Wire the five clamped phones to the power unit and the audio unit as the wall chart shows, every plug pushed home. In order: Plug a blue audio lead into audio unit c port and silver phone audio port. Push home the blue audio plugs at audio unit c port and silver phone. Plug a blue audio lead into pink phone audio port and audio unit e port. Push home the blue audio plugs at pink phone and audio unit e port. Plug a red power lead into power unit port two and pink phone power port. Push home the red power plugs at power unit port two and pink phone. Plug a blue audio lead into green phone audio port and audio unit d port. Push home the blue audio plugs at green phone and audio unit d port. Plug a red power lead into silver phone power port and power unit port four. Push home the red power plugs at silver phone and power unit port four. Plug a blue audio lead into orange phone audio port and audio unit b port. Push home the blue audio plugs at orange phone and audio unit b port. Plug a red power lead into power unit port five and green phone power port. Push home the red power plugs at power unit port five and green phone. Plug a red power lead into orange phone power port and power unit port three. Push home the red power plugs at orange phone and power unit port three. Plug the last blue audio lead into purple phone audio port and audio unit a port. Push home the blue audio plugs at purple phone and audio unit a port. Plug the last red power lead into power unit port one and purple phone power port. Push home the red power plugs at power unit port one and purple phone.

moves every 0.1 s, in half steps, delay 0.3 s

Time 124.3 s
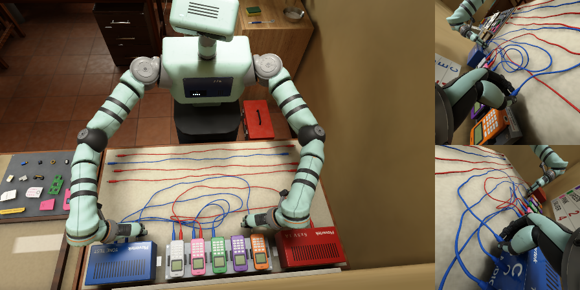C559 R445712287500600500600500509005t513529604i520547605m505547605e408670353 L543712294500600500600500505005t513468603i520450604m506451604e593670361

R502496495 L501496493t501487495i499506498m499508497
R501498497 L500496496
R501498497
hold
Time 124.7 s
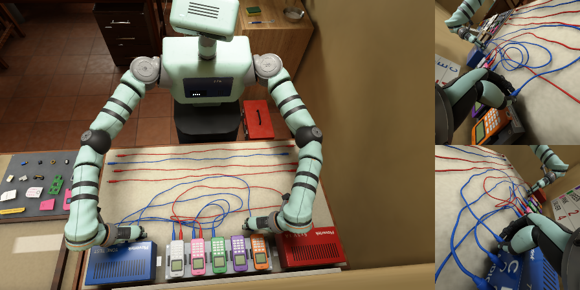C559 R445712285500600500600500510005t513529605i520547605m505547605e412669352 L543712292500600500600500503005t513468603i520450605m506451604e590669359

hold
hold
R499496498 L503498497
R500496496 L502498495
